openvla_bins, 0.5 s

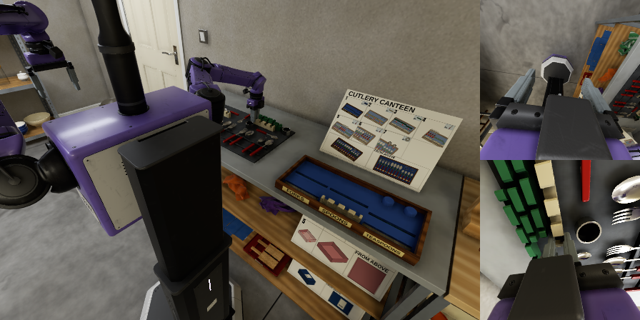R 81 -230 1287, -3 80 60, -65 44 -61, 17. L -626 -245 803, -3 80 60, 67 -43 60, 94. Base. Camera 1486, 3 -80 -60

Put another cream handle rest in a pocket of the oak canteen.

142 115 83 128 128 128 0 128 128 128 128 128 128 255 128 128 128
